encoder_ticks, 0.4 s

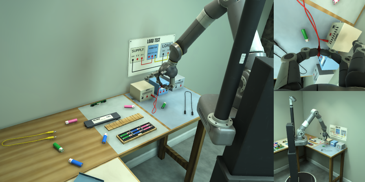R joints -11 34 20 115 -21 22 -17, 537 282 133, 17 21 -96, 60 75 27, 4, tips 0 -16 158, 30 110 168, 0 12 160, -30 110 169. Torso joints 835. Base. Camera -712 508 753, 88 -5 -47, -2 -100 6
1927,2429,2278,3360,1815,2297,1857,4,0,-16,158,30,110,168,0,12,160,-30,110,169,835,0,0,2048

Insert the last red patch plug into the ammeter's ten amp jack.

2176,2549,2458,3316,1828,2305,1437,0,0,-14,157,30,110,168,0,9,159,-30,110,169,835,0,0,2048
